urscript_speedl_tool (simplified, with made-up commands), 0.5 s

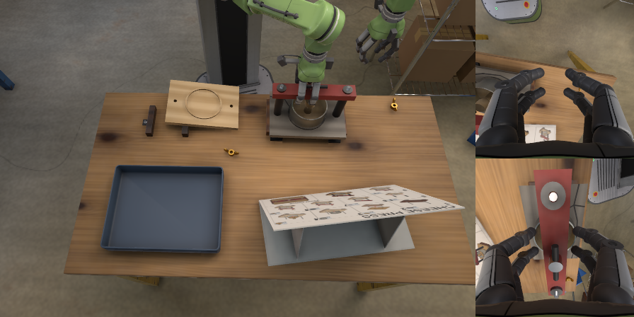R 182 797 589, 0 100 1, 5 -1 100, 57, tips 18 -37 147, 18 36 146, -18 36 147, -18 -37 147. L 403 801 724, 0 100 0, 99 0 13, 32, tips 18 23 147, 18 -24 147, -18 -24 147, -18 24 147. Base. Camera 1790, -2 91 42, 100 2 0

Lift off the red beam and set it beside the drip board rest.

right: speedl(in_tool([-0.001, 0.001, 0.002, 0.00, 0.00, 0.00]), a=5)
right: rq_move(159)
right: set_thumb([0.000, 0.011, 0.000])
right: set_index([0.000, -0.011, 0.000])
right: set_middle([0.000, -0.012, 0.000])
right: set_ring([0.000, 0.010, 0.000])
left: speedl(in_tool([0.000, 0.000, 0.000, 0.00, 0.00, 0.00]), a=5)
left: rq_move(191)
left: set_thumb([0.000, 0.000, 0.000])
left: set_index([0.000, 0.000, 0.000])
left: set_middle([0.000, 0.000, 0.000])
left: set_ring([0.000, 0.000, 0.000])
set_base([0.000, 0.000, 0.000])
